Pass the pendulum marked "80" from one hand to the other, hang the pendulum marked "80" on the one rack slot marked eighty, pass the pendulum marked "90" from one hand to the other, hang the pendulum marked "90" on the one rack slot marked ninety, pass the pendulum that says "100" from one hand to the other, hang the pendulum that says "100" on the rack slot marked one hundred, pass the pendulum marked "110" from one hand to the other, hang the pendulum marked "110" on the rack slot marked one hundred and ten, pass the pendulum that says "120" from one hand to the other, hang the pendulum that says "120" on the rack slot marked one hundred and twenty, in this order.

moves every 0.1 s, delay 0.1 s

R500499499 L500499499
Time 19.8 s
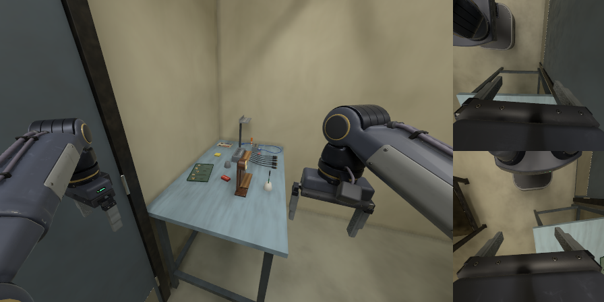C523 R550571314500600500407500538110e569539243 L414579325500600500407500538110e447537256 E522524

R500498499 L500497499
R500493499e500493500 L500493499e500493500
R500486499e500485499 L500486499e500486499
R500479499e500479499 L500479499e500479499
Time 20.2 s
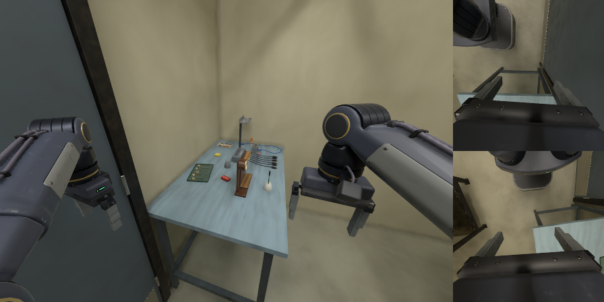C523 R550570314500600500407500538110e569540243 L414578325500600500407500538110e447538256 E522524

R501475499e500478501 L501474499e500478500
R501470499e499477502 L501470499e500477501
R500473499e499478501 L500474499e500478501
R500476498e500478500 L500477499e500478500
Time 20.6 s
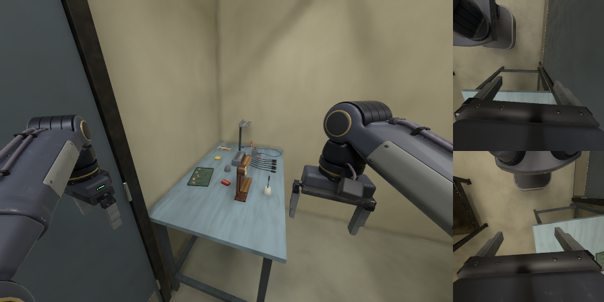C523 R550569314500600500408500538110e568539244 L414577325500600500407500538110e447537256 E522524

R500478498e501478499 L500478498e500478500
R501478499e500478500 L500477498e500478499
R500478499e500478500 L500477499e500478500
R500479499e500478500 L500479499e500479500
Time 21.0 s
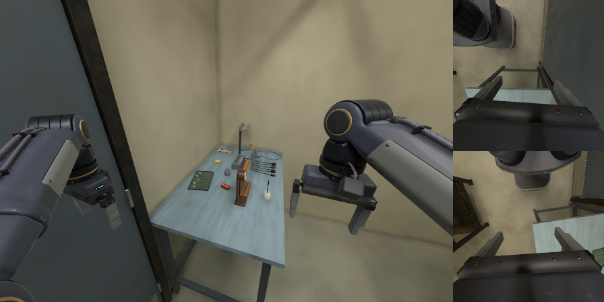C523 R550569314500600500408500538110e569540244 L414577324500600500407500538110e447538256 E522524

R500479499e501478499 L500479499e500478500
R500478499e500478499 L500478499e500478499
R500477499e500477499 L501477499e500478500
R500478498e500478499 L501478499e500478500
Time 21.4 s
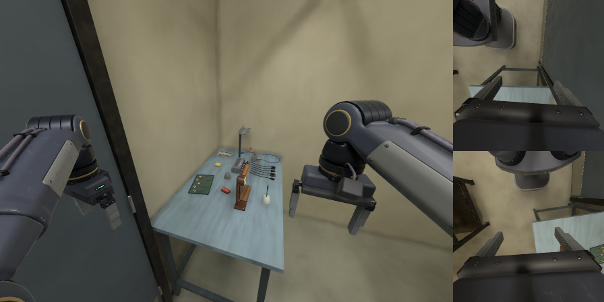C523 R550569314500600500408500538110e569539244 L414577325500600500407500538110e447537256 E522524

R500481498e501478498 L500481499e501478499
R501487499e502481498 L500486498e502481499
R501494499e501489499 Le501489499
hold
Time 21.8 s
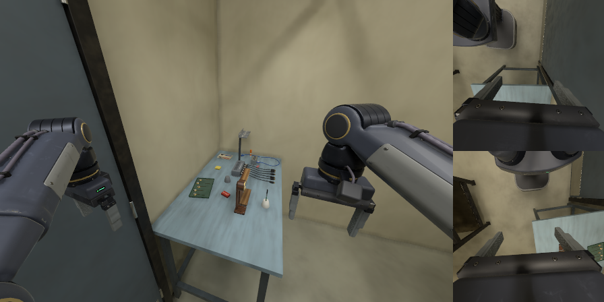C523 R550571314500600500408500538110e569539243 L414579324500600500407500538110e447538256 E522524

hold
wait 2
R500499499
L500499499 B500497503
B501492509
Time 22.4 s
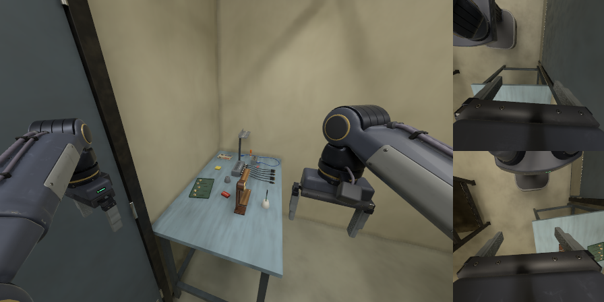C523 R550571314500600500407500538110e569539243 L414579324500600500407500538110e447537256 E522524

B503485516
B504478522
B505472529
B506466536
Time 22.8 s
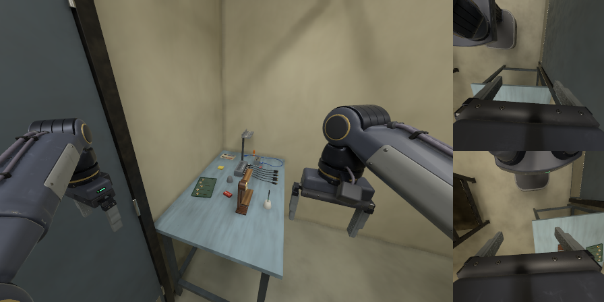C523 R550571314500600500407500538110e570539243 L414579324500600500407500538110e448537255 E522524

B508461542
B509456547
B511451553
B512446558
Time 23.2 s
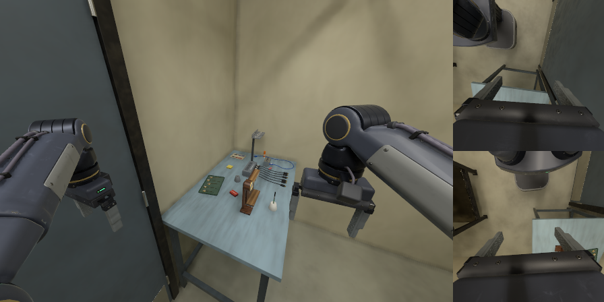C523 R550571314500600500408500538110e569539243 L414579324500600500407500538110e448537256 E522524

B513441563
B513437567
B514434570
B515432573
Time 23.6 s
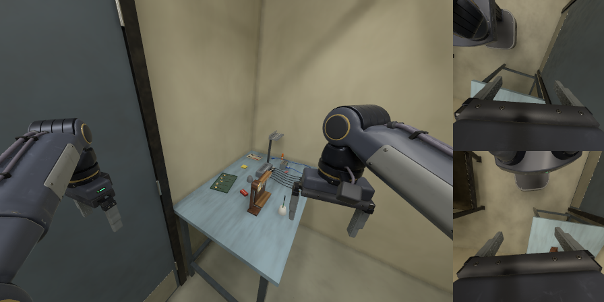C523 R550571314500600500408500538110e569539243 L414579324500600500407500538110e447537256 E522524

B517429576
B517427578
B518425580
B518423583
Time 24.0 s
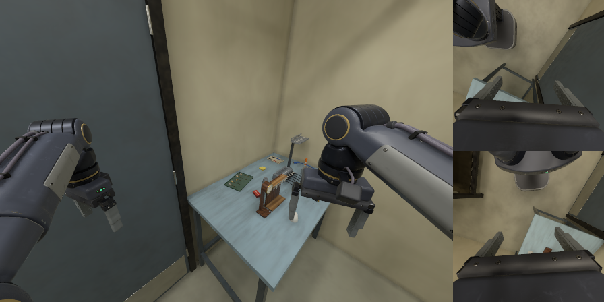C523 R550571314500600500408500538110e569539243 L414579325500600500407500538110e447537256 E522524

B518424581
B517424581
B517425581
B517426580
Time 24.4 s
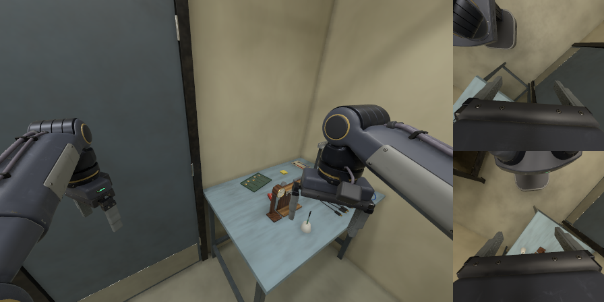C523 R550571314500600500408500538110e569539243 L414579325500600500407500538110e447537256 E522524

B517428577
B516430574
B516431574
B514437568
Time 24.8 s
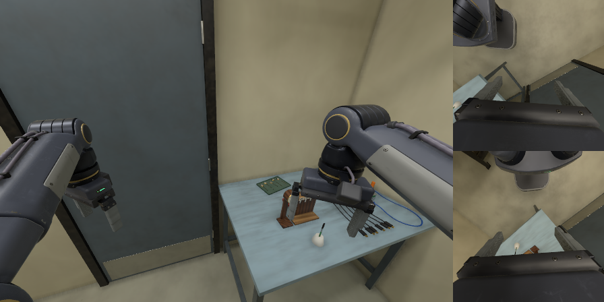C523 R550571314500600500407500538110e569539243 L414579325500600500407500538110e448537256 E522524

B514438566
B512443561
B511448555
B510452552
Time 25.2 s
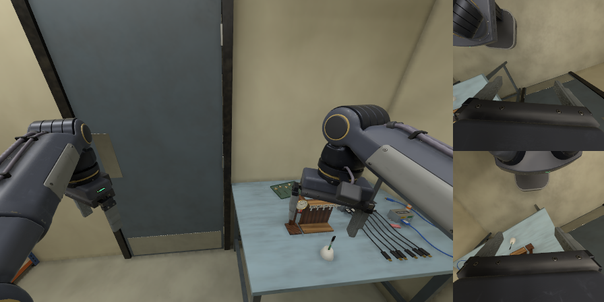C523 R550571314500600500408500538110e571539244 L414578324500600500407500538110e449537254 E522524

B509458545
B507464539
B506469533
B504476525
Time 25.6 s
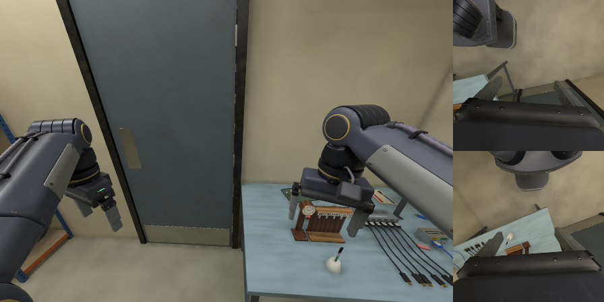C523 R550571314500600500407500538110e569539243 L414579324500600500407500538110e447537256 E522524

B503481520
B502488513
B501494506
B501496504
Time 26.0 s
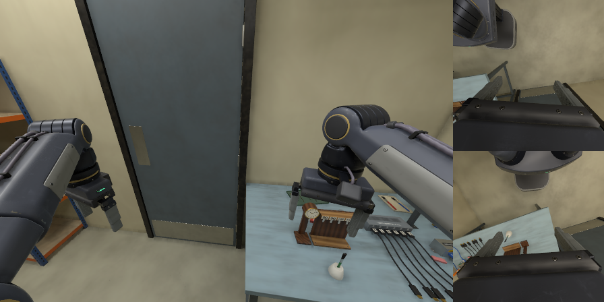C523 R550571314500600500407500538110e569539243 L414578324500600500407500538110e447537256 E522524

B500493507
B501486514
B501480520
B502473527
